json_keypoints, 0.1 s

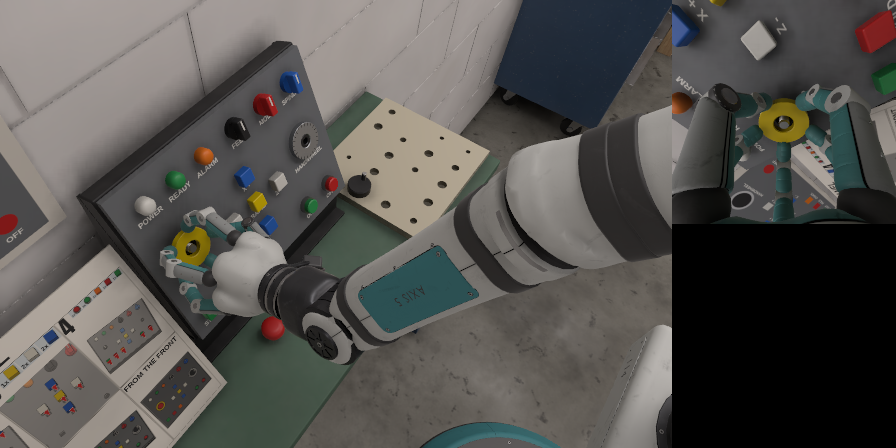R 681 138 221, 93 0 -37, 0 100 0, 51, tips 0 -34 146, 32 -11 146, 20 27 146, -20 27 146, -32 -10 146. Base. Camera 335 341 831, 31 -47 -83, -81 -59 4
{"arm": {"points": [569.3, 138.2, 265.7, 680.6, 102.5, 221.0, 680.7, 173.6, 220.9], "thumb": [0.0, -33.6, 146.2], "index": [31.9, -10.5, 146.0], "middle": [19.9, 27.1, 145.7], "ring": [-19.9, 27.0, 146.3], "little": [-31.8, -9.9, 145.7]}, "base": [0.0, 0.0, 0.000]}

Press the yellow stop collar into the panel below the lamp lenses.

{"arm": {"points": [576.2, 138.5, 263.5, 687.6, 110.3, 218.9, 687.6, 166.4, 218.8], "thumb": [0.0, -29.6, 145.0], "index": [26.0, -8.5, 144.2], "middle": [16.8, 23.3, 143.9], "ring": [-17.4, 22.1, 144.8], "little": [-26.6, -8.2, 144.0]}, "base": [0.0, -0.1, 0.000]}
